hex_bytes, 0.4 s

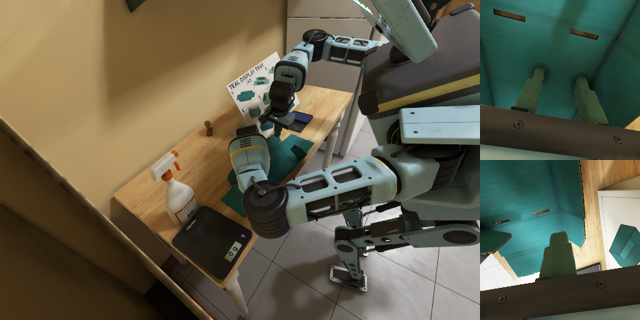R 91 570 730, -4 99 16, -75 -13 65, 0. L 4 642 595, 14 98 15, -74 0 67, 40. Base. Camera 658, -8 69 72, 99 12 0

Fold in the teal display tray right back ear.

62DAD2A136EE76E806FC8800800800800800800A29800800800
